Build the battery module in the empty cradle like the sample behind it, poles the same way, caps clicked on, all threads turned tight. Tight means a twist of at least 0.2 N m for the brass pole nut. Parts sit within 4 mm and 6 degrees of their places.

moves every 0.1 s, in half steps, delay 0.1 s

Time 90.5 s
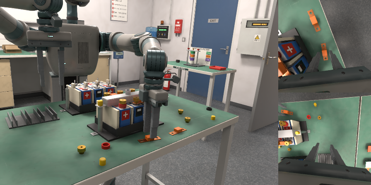C515 R428546433500600500411500454047e347475461 L514590435500600500542500409041e505512520

hold
L500502506
hold
L500498506500502500476
L500498506
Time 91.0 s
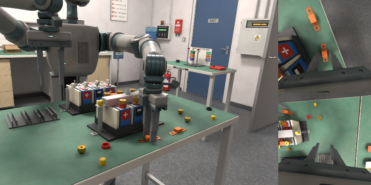C515 R428546433500600500411500454047e347475461 L514593435500600500542500409041e505514519

hold
hold
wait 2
L496472507498502501500
L493440512498506501500
L486396521498512501500
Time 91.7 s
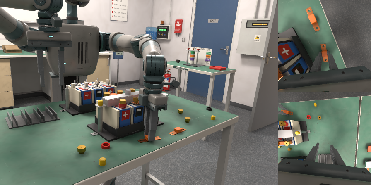C515 R428546433500600500411500454047e347475461 L514592435500600500541500409022e505513520

L478368530500520500500
L473354533500524500500
L471356534500526500500
L469374536502528501500e504424522
L470394538502530501500
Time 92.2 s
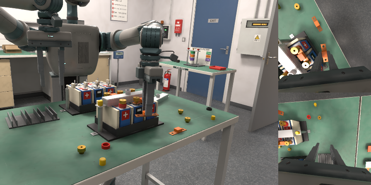C515 R428546433500600500411500454047e347475461 L509567439501600499528499404022e513496526

L465412544502536501500
L458426548500540500500
L450440557500548500500
L444452565500554500500
L437466574501562502500
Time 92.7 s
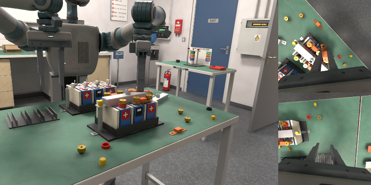C515 R428546433500600500411500454047e347475461 L502549448500600499502499400022e517482533

L427480583501570502500
L419492591501578502500
L413500599502584501500
L408504603502588501500
L406506604502588501500e519496521
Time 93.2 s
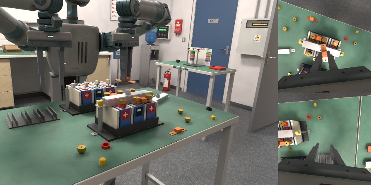C515 R428546433500600500411500454047e347475461 L487545465500600499453499412022e525476542

L406508604501590502500
L406508604501590502500
L406508604502590501500
L406508604502590501500
L406510604502590501500
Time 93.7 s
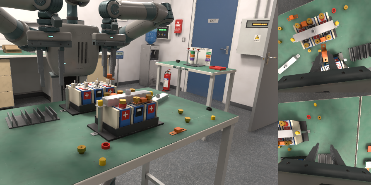C515 R428546433500600500411500454047e347475461 L468546486500600499409500458022e528475546

L406512604501590502500
L406514604501588502500e478506477
L405518602500588500500
L405520602502588499500
L407524601502588499500
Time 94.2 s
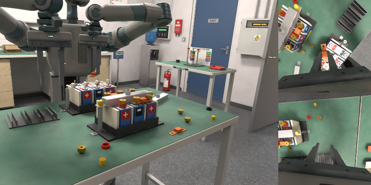C515 R428546433500600500411500454047e347475461 L449549507500600499402500521022e525476543

L413526598502584501500
L420528589502578501500
L437528569502560501500
L458528548502540501500
L478520525
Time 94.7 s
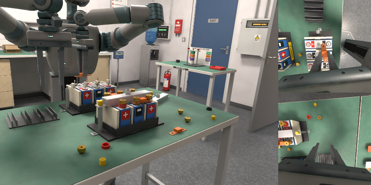C515 R428546433500600500411500454047e347475461 L431555526501600500430501571022e514478533

L491510513501508502500
hold
hold
L501498502
hold
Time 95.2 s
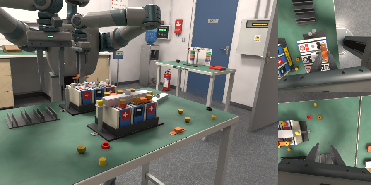C515 R428546433500600500411500454047e347475461 L428557529500600500437500577022e512480531

hold
hold
L502500499
hold
hold
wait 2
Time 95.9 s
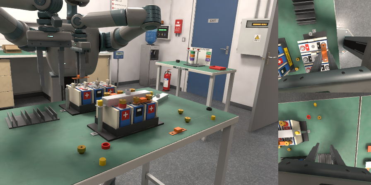C515 R428546433500600500411500454047e347475461 L429558528500600500437500577022e512480531

L501500502
L501504504e502500501
L501510504
L501512504
L501514502
L501512502
L501514502
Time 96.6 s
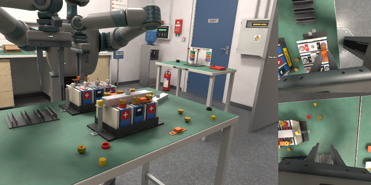C515 R428546433500600500411500454047e347475461 L429560528500600500437500577022e512481530

L501512504
L501514504
L501512502
L501512502
L501508502
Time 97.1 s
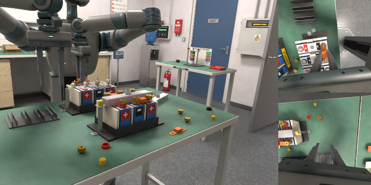C515 R428546433500600500411500454047e347475461 L429563528500600500437500577022e512483530

L501506504
L499504504
L499502502498500501510
L499500502498500501508
L501500502
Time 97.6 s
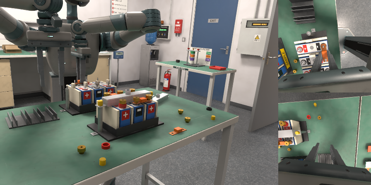C515 R428546433500600500411500454047e347475461 L429564528500600500437500577032e512484529

hold
hold
hold
R522516496498500499500 L504478501
R545536489 L513458494
R575562479495500497500 L535440479
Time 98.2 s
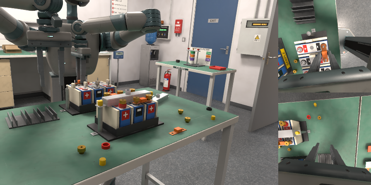C515 R428547433500600500411500454047e348475461 L429564528500600500437500577030e513484529

R596578473493500496500 L564438464500500500510
R612588470491500497500 L592448445
R615592467490500495500 L613460432
R615594467490500495500 L627474424e584524569
R613594466490500495500 L636486419499500498500e579528568
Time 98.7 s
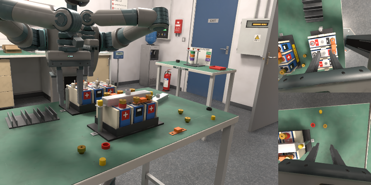C515 R447563427502600496411500454047e366485459 L442553520499600500437500577040e525482539

R614592468490500495500 L640494416
R610588469490498495500 L641498413
R594576473490498495500 L641500413
R573560478 L640500411
R544536487493500498500 L638500412
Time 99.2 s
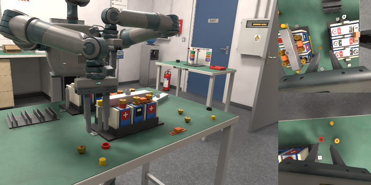C515 R471582420505599490411500454047e390500462 L471551502499600500437499577040e539488552

L638500412e517522516
L638500412e507516504
L638500412
L635500413
L631504416
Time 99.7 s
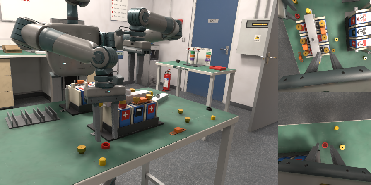C515 R476587418506599487411499454047e397505464 L500552483499600501437499577040e543493556

L619512422499500496500
L606522430
L592534437
L581548444
L571566451
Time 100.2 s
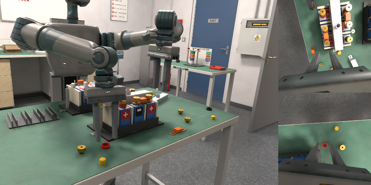C515 R477587418506599487411499454047e396505464 L526555467499600501437499577040e540497551

L564580456
L555600460
L550614464
L539612469
L530596476
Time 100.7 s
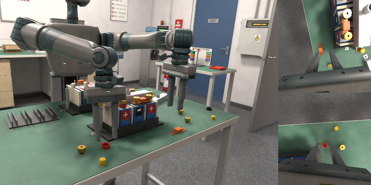C515 R477587418506599487411499454047e396505464 L540573458500600501437499577040e536507543

L516560485
hold
L499506498
hold
hold
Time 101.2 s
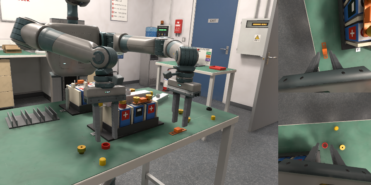C515 R477587418506599487411499454047e396505464 L544586455500600500437500577040e533514540

hold
L497498503
hold
R494498502
hold
hold
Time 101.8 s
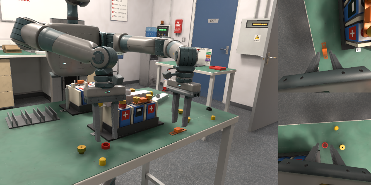C515 R476587418506599487411499454047e396505464 L544586455501600500437500577040e533514540

hold
hold
R496514501
R496528501501500498500
R496534501
R496528501
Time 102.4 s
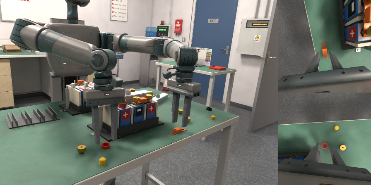C515 R476590418506599488411500454047e396506464 L544586455500600500437500577040e533514540

R498516501
hold
hold
hold
R497498503500500500476
hold
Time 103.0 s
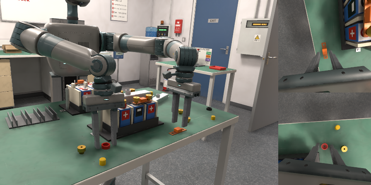C515 R476593418507599488411501454047e396508463 L544586455500600500437500577040e533514540

R497500503
hold
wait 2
R494472508e503482503
R491442517
R483400534
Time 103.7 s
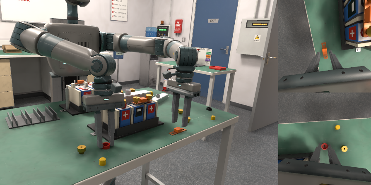C515 R476593418507599488411501454028e396508463 L544586455500600500437500577040e533514540

R476372553
R470356566
R467354571
R467370571
R468390573e462422512
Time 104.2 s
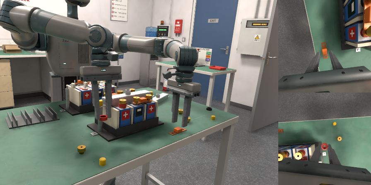C515 R472568428507599487411501454028e386489463 L544586455500600500437500577040e533514540

R464412576
R464430580
R460450587
R456468597
R450488609
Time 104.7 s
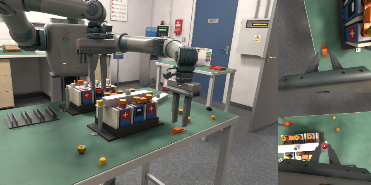C515 R465550444507599487411501454028e376474465 L544586455500600500437500577040e533514540

R445504621e461468508
R441516635
R436522647
R434526654
R432524654e490470514
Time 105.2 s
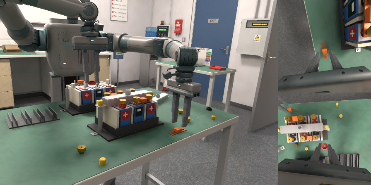C515 R454550469507599487411500454028e366466467 L544586455500600500437500577040e533514540

R435522649e499468517
R437518638e508468520
R453520608502502501500
R468522573
R484518538
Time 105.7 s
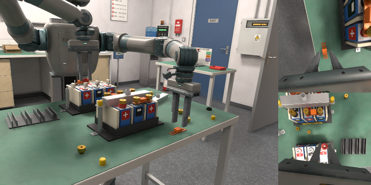C515 R441555498507599487411500454028e365459471 L544586455500600500437500577040e533514540

hold
hold
hold
hold
hold
hold
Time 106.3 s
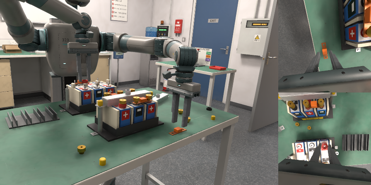C515 R439557503507599488411500455028e367459471 L544586455501600500437500577040e533514540

R498500501
R500500500
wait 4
R499504502
R499508502
R498512501499500498500
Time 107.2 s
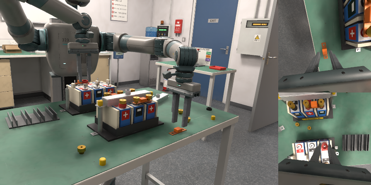C515 R440558502507599488411500455028e367459471 L544586455501600500437500577040e533514540

R498512501
R498514501
R498514501
R499514502
R499512502
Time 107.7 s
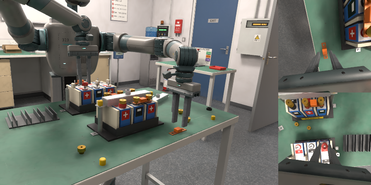C515 R440561502507599488411501455028e368461470 L544586455501600500437500577040e533514540

R499512502
R498514501
R498512501
R498510501
hold
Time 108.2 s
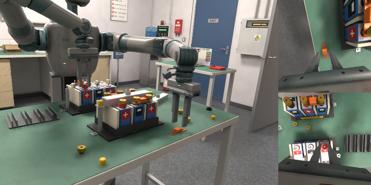C515 R440564502507599488411501455028e370463469 L544586455501600500437500577040e533514540

R499502502500500500510
R499500502500500500509
hold
R498500501
hold
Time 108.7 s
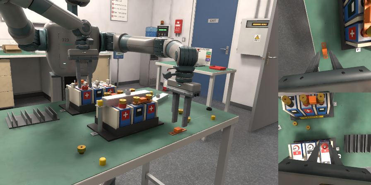C515 R440565502507599488411501455037e370463469 L544586455500600500437500577040e533514540

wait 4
R499478498 L496516501500502500500
R501462489e481484506 L496532501
R506454465e469488501 L494540502
R510460436502500501507e464502492 L496532501
R517474399503500503500e462526478 L496518501
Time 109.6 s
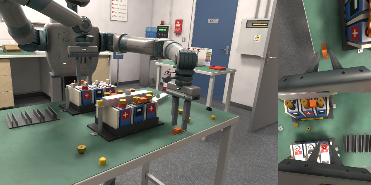C515 R440560500507599488411501455037e367461470 L544590455500600500437500578040e533517539

R523484370505498503500e467540473 L496508501500500500476
R526496350506500505500e479550471 L496504501
R530500343505500503500e489552472
R530502343505500503500e507554475
R530504343503500503500e518554478
